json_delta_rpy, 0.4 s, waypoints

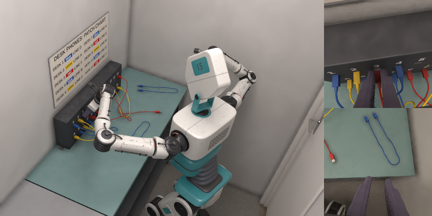R 394 -347 215, 40 8 -91, 20 -98 0, 28. L 582 323 164, 49 17 -86, 36 -93 2, 13. Camera -560 1135 1472, 46 -59 -66, -72 -68 12

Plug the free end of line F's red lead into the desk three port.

{"right": {"position": {"x": 1.9, "y": 0.9, "z": -0.7}, "rotation": {"roll": 0.0, "pitch": 0.1, "yaw": -0.4}}, "left": {"position": {"x": 14.2, "y": 5.6, "z": 0.0}, "rotation": {"roll": 0.2, "pitch": -1.5, "yaw": 0.2}, "grip": 0.00}}
